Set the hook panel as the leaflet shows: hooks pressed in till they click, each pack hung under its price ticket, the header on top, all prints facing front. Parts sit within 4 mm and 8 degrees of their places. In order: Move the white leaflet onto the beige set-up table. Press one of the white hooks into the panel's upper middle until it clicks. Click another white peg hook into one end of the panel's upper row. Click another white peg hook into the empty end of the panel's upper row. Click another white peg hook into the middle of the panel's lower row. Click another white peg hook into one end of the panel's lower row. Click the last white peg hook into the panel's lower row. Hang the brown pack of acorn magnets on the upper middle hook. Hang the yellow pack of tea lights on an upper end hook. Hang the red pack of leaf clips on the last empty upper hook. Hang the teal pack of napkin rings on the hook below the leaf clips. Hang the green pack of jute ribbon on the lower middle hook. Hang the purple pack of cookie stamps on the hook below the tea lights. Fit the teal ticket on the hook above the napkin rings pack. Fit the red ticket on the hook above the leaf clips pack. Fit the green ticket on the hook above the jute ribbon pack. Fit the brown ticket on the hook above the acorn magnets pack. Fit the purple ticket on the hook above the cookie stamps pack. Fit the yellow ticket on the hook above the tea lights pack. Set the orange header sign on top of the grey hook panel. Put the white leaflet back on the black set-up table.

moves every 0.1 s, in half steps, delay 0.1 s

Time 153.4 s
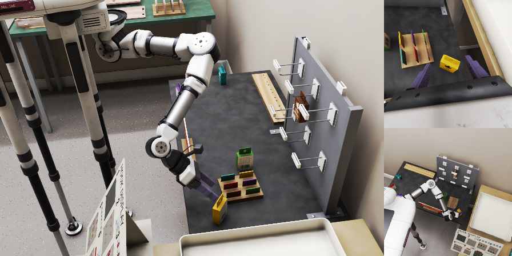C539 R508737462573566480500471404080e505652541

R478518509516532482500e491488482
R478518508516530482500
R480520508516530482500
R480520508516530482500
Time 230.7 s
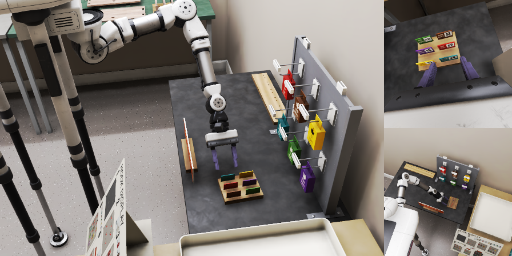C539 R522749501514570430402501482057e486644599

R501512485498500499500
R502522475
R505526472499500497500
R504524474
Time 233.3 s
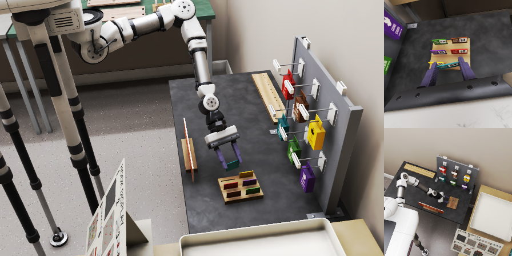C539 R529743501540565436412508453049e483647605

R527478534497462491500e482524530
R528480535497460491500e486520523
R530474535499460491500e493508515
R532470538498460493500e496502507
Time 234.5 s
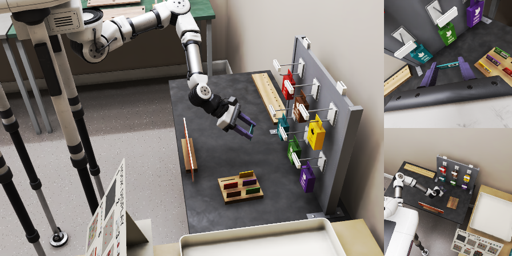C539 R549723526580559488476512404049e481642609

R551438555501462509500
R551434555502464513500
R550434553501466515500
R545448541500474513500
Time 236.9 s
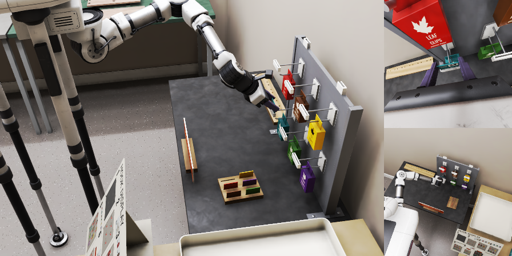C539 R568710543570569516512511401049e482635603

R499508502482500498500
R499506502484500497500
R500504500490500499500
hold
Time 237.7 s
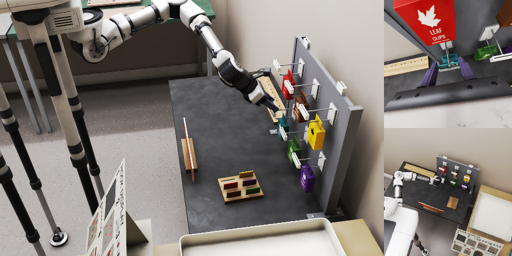C539 R568713543571570509512501401049e480638608

hold
hold
hold
hold
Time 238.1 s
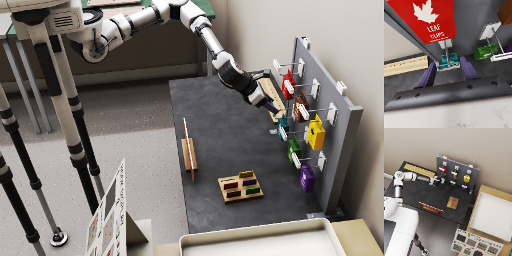C539 R568713543571570509512501401058e480639608

R498500499
R492492499
R482482498
R472472497500502500500
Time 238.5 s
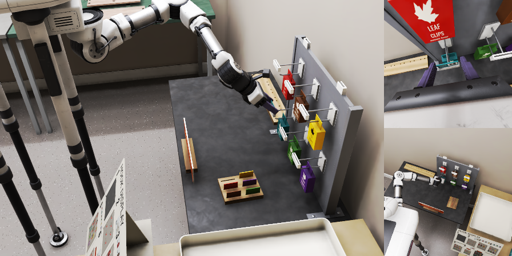C539 R566712543571570509512501401058e480638609

R463470492500504500500
R466482487500510500500
R473500480498518499500
R476518471498526499500
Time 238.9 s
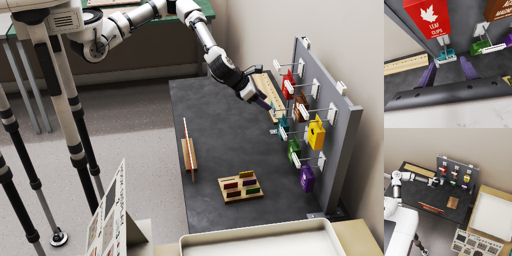C539 R560708540572570504505500400058e477635612

R472530463498532499500
R468534458498538499500e491512514
R468534458499540497500
R468534458499540497500
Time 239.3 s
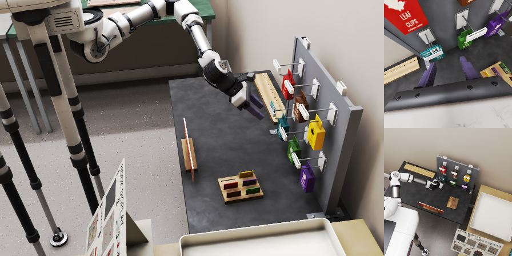C539 R554714532571569486481500402058e475637615

R466534457499540497500
R466536457498540499500
R466534457498538499500
R465534459498538499500
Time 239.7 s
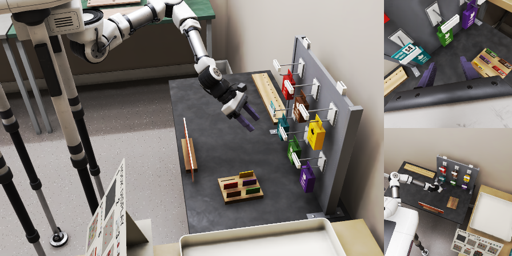C539 R547721524565568467455500411058e474641617

R465534459496540499500
R465534461497540497500
R465534461499538497500
R463534458498538499500
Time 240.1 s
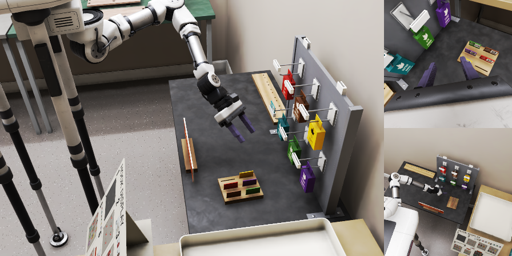C539 R540728515555566449432500426058e475644616

R463534458498540499500
R465534461498540499500
R464534463499540497500
R464534463499538497500
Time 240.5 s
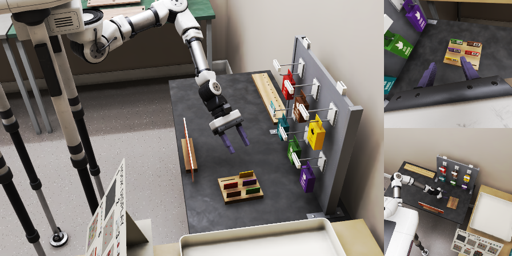C539 R533735507540565435415500448058e479645612

R460534461498538499500
R464532463498538499500
R466532463499536497500
R475536460501528498500
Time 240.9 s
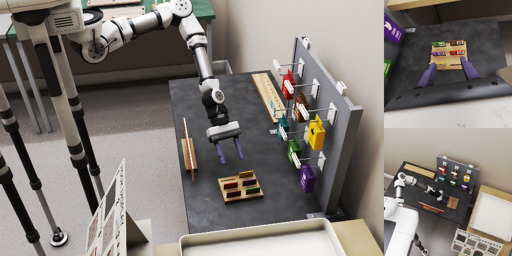C539 R525742499522564426404501472058e483646605

R485540457500520500500
R494534462500512500500
R499526472
R503512486
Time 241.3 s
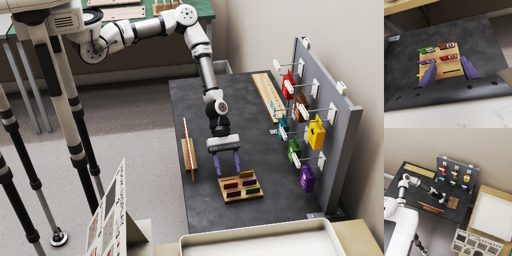C539 R524749492515564425402501482058e487651598

R502504494
hold
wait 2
R500506494498500499500
R501512485
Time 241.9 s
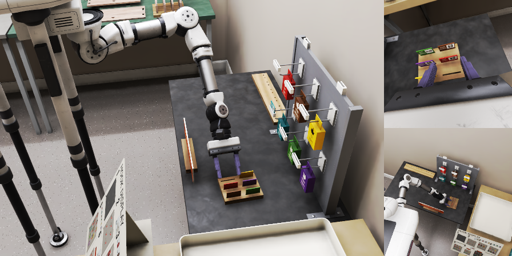C539 R524749491515564425402501481058e488652597

R504520476498500499500
R506522470
R505520472
R503516480
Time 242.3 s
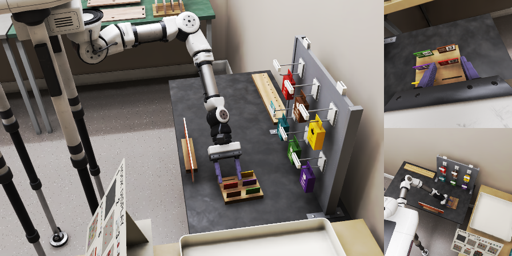C539 R525753486515563424402501481058e489658593

R501508490
hold
hold
R500500500498500499493
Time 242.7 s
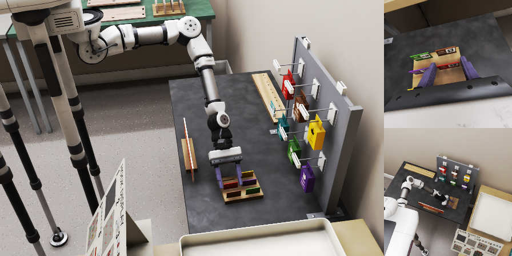C539 R525755484515563424402502481058e490659592

hold
hold
hold
R500500500502500501493
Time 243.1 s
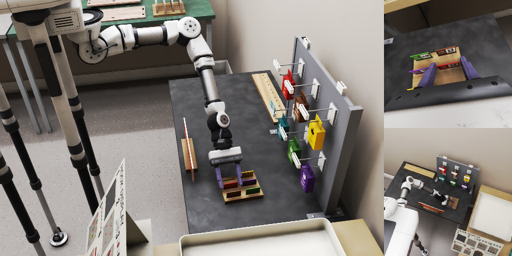C539 R525755484516562423402502481051e489660593

hold
R500498500
R500490500
R500478500498500499493
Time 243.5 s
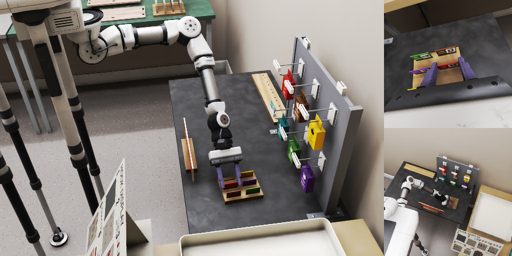C539 R525754484515563424402501481049e490658592

R500464500498500499504
R502454501498496499500
R506442500494488498500
R510436501491480497500
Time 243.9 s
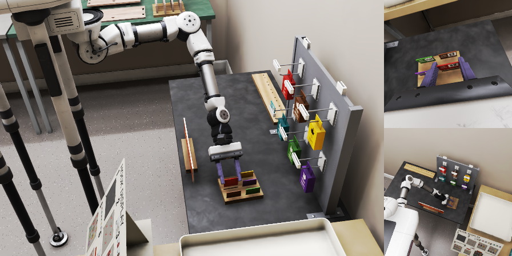C539 R525747484517562423402502480049e489653595

R516426503487474496500
R518418504485468493500e463540566
R520412504485466493500
R520412509485464493500
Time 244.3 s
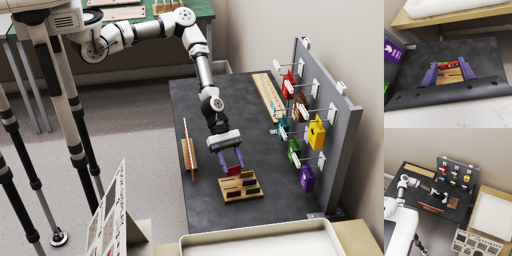C539 R528731485534554423408503461049e482658607

R521412511485464493500
R522414516487462494500
R523416518489462496500
R524416523491462497500
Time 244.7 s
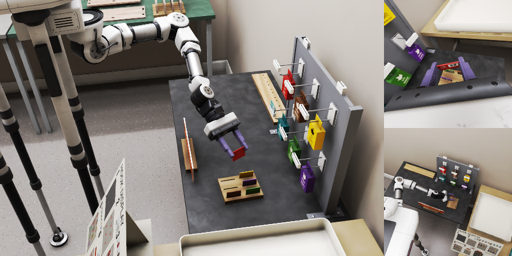C539 R532714488555546430421502439049e477665614

R525418527492462497500e494508504
R525420534496462499500e501488503
R526428542501462504500e506468500
R528434549504464508500e508454494
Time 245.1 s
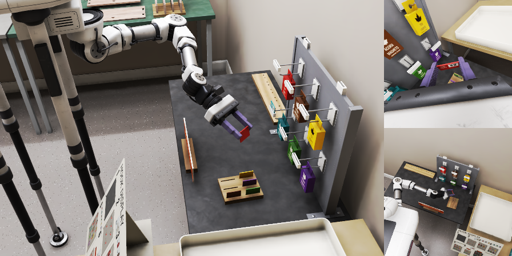C539 R537697494572543445440499420049e477663614

R533436558508464509500
R537438565509464509500
R539440572511464512500
R542436577511464512500
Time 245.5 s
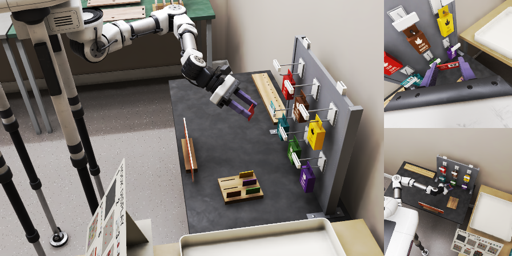C539 R544684507580550467462500408049e477650614

R545434580511464510500
R546432583509464509500
R548434584509466509500
R548436584509466509500
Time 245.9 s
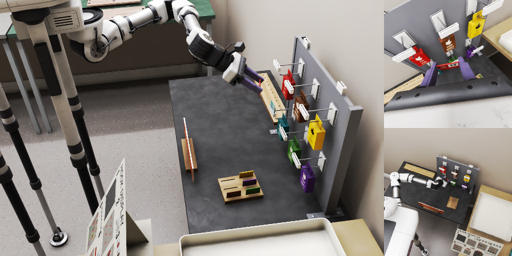C539 R552671523581558490486504401049e476638614

R547438581510468508500
R543442573510472508500
R541460560509478505500
R538480544505484504500
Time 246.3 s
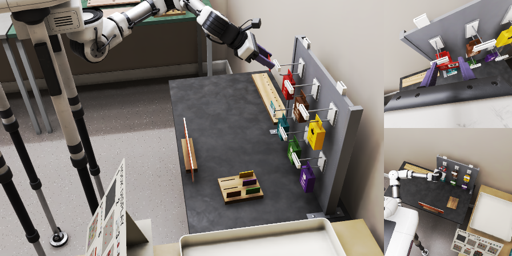C539 R561659539577563511506510401049e475629612

R532502525504490501500
R523512512
R514512503
hold
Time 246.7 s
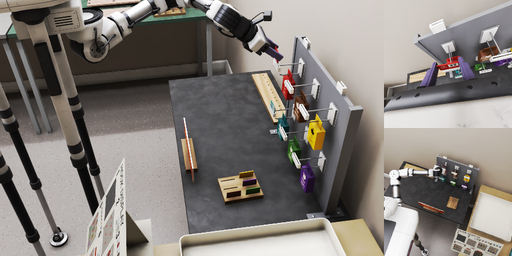C539 R567659543576563517512512401049e477630611

R500500500
hold
hold
hold
